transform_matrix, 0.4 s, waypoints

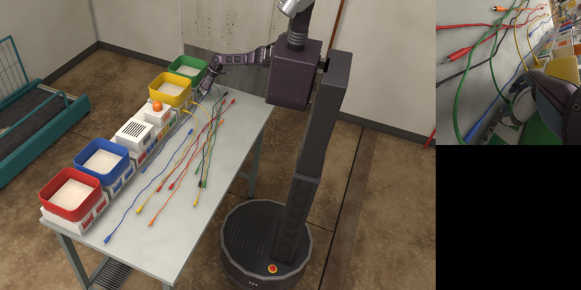R 509 -356 36, 34 -26 -90, 10 97 -24, 15, tips 14 20 90, 14 59 92, 5 37 62, -8 34 56, -18 33 51. Base. Camera -48 1198 1262, 21 -68 -70, -95 -32 4
matrix: -0.934 0.099 0.344 0.509 0.006 0.965 -0.262 -0.356 -0.358 -0.242 -0.902 0.036; gripper: 0.015; thumb: 0.014 0.020 0.090; index: 0.014 0.059 0.092; middle: 0.005 0.037 0.062; ring: -0.008 0.034 0.056; little: -0.018 0.033 0.051
base: 0.000 0.000 0.000

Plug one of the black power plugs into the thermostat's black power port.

matrix: -0.933 0.100 0.345 0.450 0.006 0.965 -0.261 -0.338 -0.359 -0.242 -0.902 0.071; thumb: 0.013 0.020 0.090; ring: -0.009 0.034 0.055
